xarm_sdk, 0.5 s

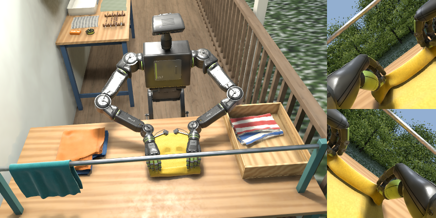R 623 -91 858, 66 11 -74, 73 13 67, 0, tips 17 45 122, 21 57 126, 4 55 125, -13 50 122, -28 52 109. L 621 74 858, 66 -12 -75, -73 13 -67, 0, tips 16 -44 122, 21 -59 126, 4 -56 124, -12 -52 121, -28 -55 109. Base. Camera 1586 -81 2119, -75 2 -66, 6 100 -3
right.set_servo_cartesian([623.0, -91.1, 857.8, 137.7, 0.2, 100.0])
right.set_gripper_position(0)
right.move_thumb(16.8, 44.5, 122.3)
right.move_index(21.5, 57.4, 125.8)
right.move_middle(4.4, 55.0, 125.0)
right.move_ring(-12.9, 49.7, 121.6)
right.move_little(-28.0, 52.3, 109.2)
left.set_servo_cartesian([621.4, 74.0, 857.9, -138.2, -0.4, -100.1])
left.set_gripper_position(0)
left.move_thumb(15.9, -43.6, 122.2)
left.move_index(21.3, -59.3, 125.8)
left.move_middle(3.8, -56.4, 124.3)
left.move_ring(-12.2, -52.2, 121.3)
left.move_little(-28.0, -54.8, 109.4)
base.move(0.0, 0.0, 0.0)

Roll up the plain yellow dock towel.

right.set_servo_cartesian([611.8, -91.2, 855.4, 135.7, 0.6, 99.9])
right.move_thumb(17.4, 58.9, 116.0)
right.move_index(20.6, 44.7, 120.9)
right.move_middle(4.4, 49.8, 122.4)
right.move_ring(-12.9, 49.6, 121.6)
left.set_servo_cartesian([609.7, 73.9, 855.8, -136.3, 0.0, -100.2])
left.move_thumb(17.0, -58.5, 115.7)
left.move_index(20.3, -46.6, 121.2)
left.move_middle(4.3, -52.8, 123.0)
left.move_ring(-12.2, -52.5, 121.3)
left.move_little(-27.9, -55.1, 109.4)
base.move(0.1, 0.0, 0.0)
